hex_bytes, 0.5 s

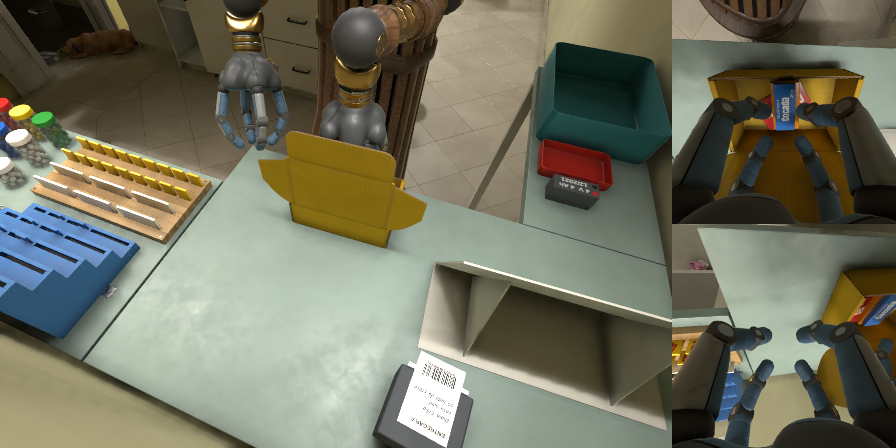R -182 532 612, 0 87 -49, 44 -44 -78, 53, tips 0 -36 179, 36 0 179, 0 36 179, -36 0 179. L 35 542 518, 0 100 -2, 90 1 43, 53, tips 0 36 179, 36 0 179, 0 -36 179, -36 0 179. Base. Camera 1463, 1 82 58, 100 -1 0

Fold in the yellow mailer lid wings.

6C96F77C982F7B187FBB68008008008008008008008008008008008008BA66D7FE80C8128A0B9980080080080080080080080080080080080078185A893
